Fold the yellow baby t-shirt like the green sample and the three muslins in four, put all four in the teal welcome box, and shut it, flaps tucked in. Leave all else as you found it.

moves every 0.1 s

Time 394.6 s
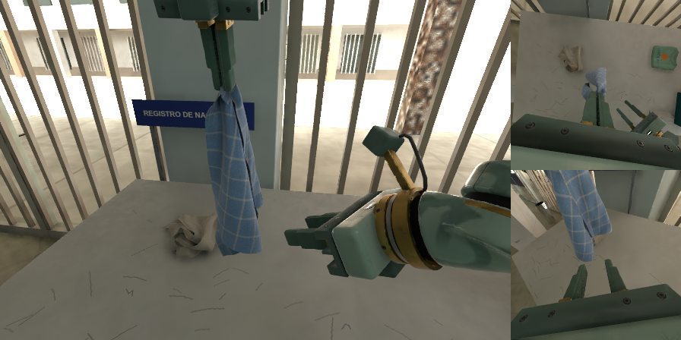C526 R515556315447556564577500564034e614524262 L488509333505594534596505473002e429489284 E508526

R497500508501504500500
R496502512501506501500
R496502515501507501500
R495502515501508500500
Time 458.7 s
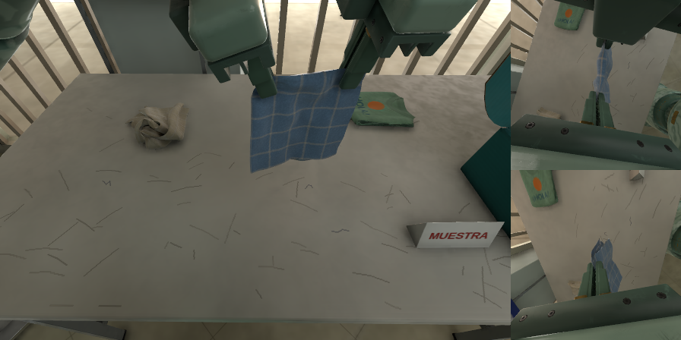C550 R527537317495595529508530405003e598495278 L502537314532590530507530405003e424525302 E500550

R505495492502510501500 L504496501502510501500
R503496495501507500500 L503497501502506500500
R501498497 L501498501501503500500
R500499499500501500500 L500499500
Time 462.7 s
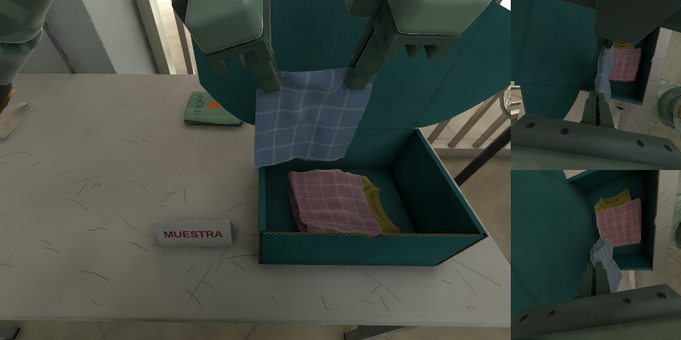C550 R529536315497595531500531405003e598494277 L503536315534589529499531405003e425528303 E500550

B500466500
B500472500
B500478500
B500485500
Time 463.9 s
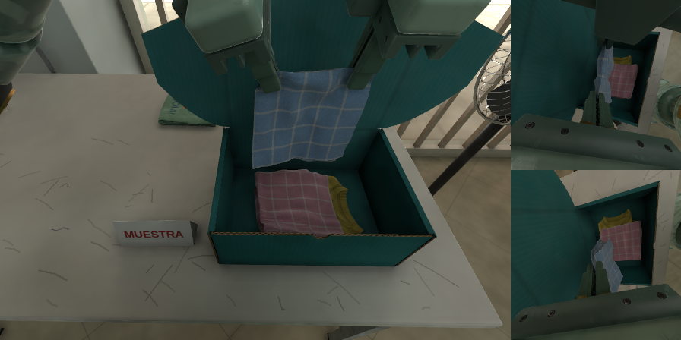C550 R529536315497595531500531405003e598494277 L503536315534589529499531405003e425528303 E500550

hold
hold
hold
hold
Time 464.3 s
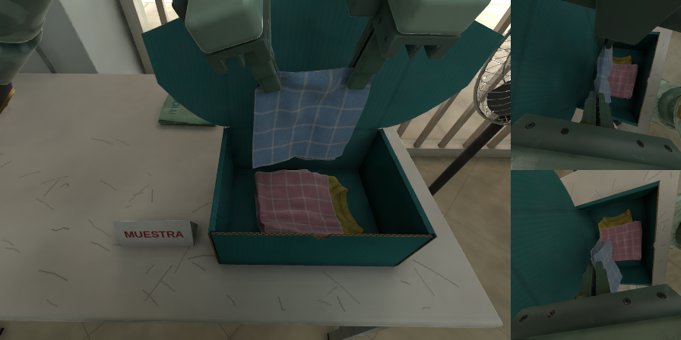C550 R529536315497595531500531405003e598494277 L503536315534589529499531405003e425528303 E500550

hold
hold
hold
R501502503502500500500 L501502503502500500500
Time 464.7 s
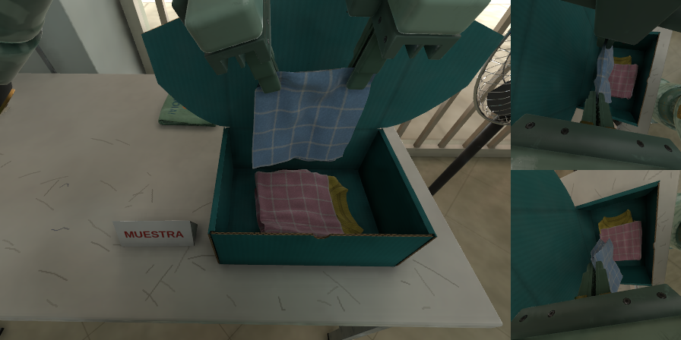C550 R529536315497595531500531405003e598494277 L503536315534589529499531405003e425528303 E500550

R502506507505500501500 L502506508505500501500
R503509511508499502500 L503509512507500501500
R504511514509499502500 L504511514509499501500
R503513514509500502500 L504513514510499501500
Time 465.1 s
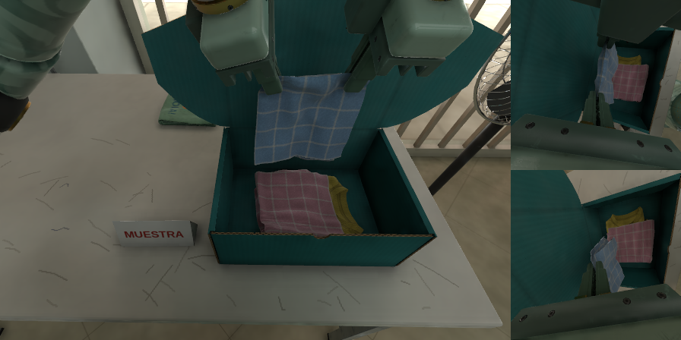C550 R530540320495591540500540408003e601497277 L505540320533587538499540408003e427532303 E500550

R503513512510500501500 L503513513510500501500
R503513511510500501500 L502513511510500501500
R502513511510499502500 L501514510510499502500e505522500
R500514509508499502500 L501515510508499502500
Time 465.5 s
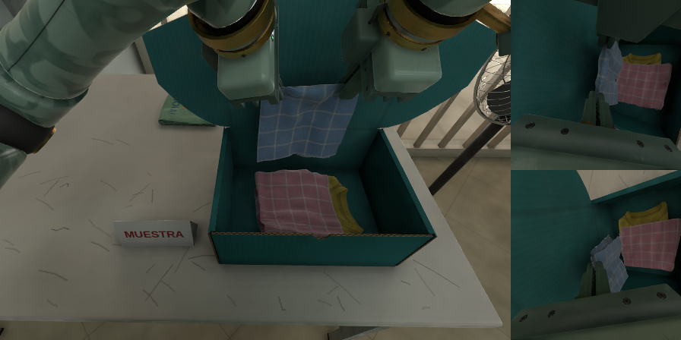C550 R531547325493585553499553415003e605502278 L506547325530581550499553415003e429541303 E500550

R500515508507499502500 L501515509506499501500
R500516508506499502500 L500515507506499501500
R500516507505499502500 L500516507506498502500
R500516506504499502500 L500516506505498502500
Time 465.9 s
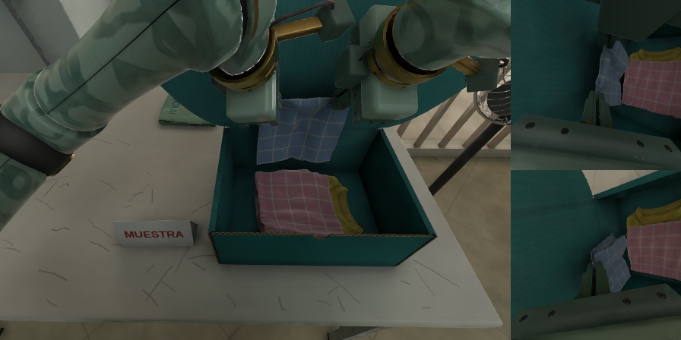C550 R531554329490579560499560420003e607507279 L506554329527577558499561420003e430549303 E500550

R500516504504498502500 L500515504504499502500
R500514499502498502500 L500514499501499501500e502513497
R500512494499499501500 L500513494498499501500
R500511489496499501500 L500512489496499502500
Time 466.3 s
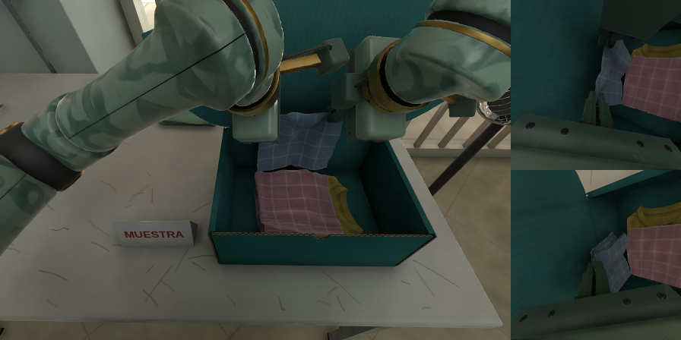C550 R531560329486578562499562422003e609512280 L506561329525576560499562421003e430555302 E500550

R500511485493499501500e503501498 L499510485494499502500e500497501
R500509481492500501500 L499509481492500501500e498492502
R500507479491500500500 L499508479490500500500e496489502
R500507479490500500500 L499507478490500500500e497490501
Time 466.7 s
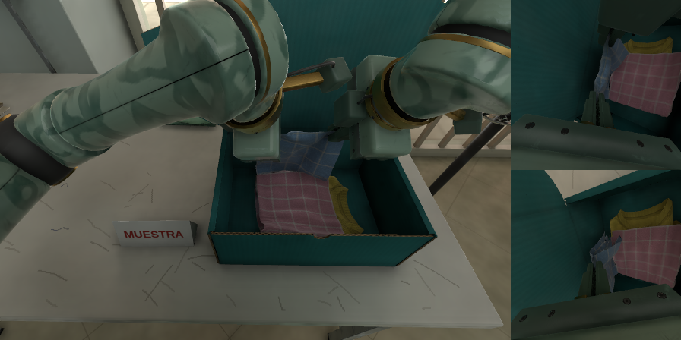C550 R531564321485584552499553415003e610512279 L506564322523583551499553415003e429552302 E500550

R500508479490500500500 L500508478490500501500e499492501
R500510479490500501500 L500510480490500501500e499495501
R500511481490500501500 L499511481489500501500e499497501
R500512482490499501500 L499512482489499501500
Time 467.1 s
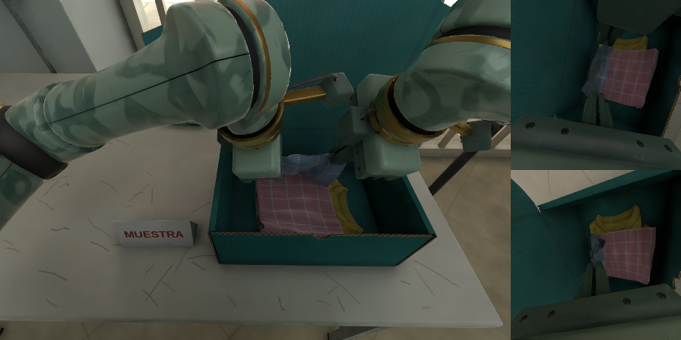C550 R531569313484590539498540408003e610514279 L506569313522590538499539408003e429549302 E500550

R500513482489499501500 L500513483490499501500
R500514483490500500500 L500514484491500501500
R500515485491500500500 L500515485491501501500
R499515486492500500500 L499515486491500500500
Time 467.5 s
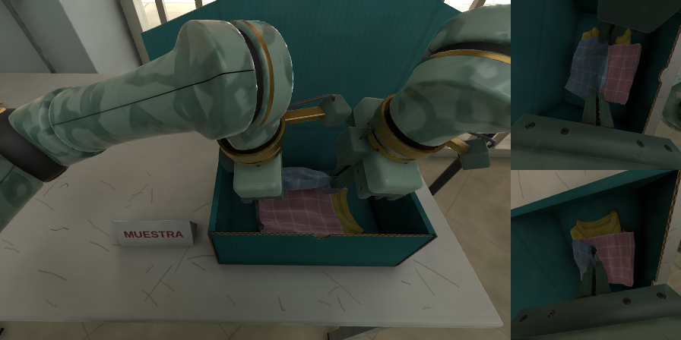C550 R531575306483595526499526403003e611517280 L506575306521595525499526403003e428551302 E500550

R500515487492500500500 L500514487492500500500e499514496
R500513488492500500500 L500513487492500500500
R500512488493500500500 L500511488493500500500
R500510489494500500500 L500510490494500500500
